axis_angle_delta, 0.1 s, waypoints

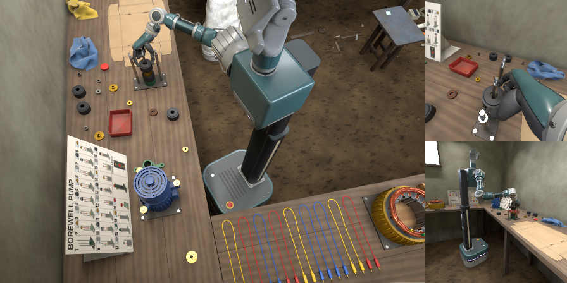R 271 -554 947, 15 48 -87, 96 -29 0, 36, tips 15 11 124, 15 79 125, 6 45 63, -10 42 56, -22 42 51. Base. Camera 466 403 2036, -23 -37 -90, -87 48 3

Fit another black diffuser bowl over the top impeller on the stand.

position: 0.2 -0.1 -3.2; rotation: 0.09 0.61 0.79 0.4; gripper: 2.1; thumb: 0.1 2.1 -0.3; index: 0.2 -2.1 -0.4; middle: 0.0 0.0 0.0; ring: 0.0 0.0 0.0; little: 0.1 0.0 0.1
base: 0.0 0.0 0.0
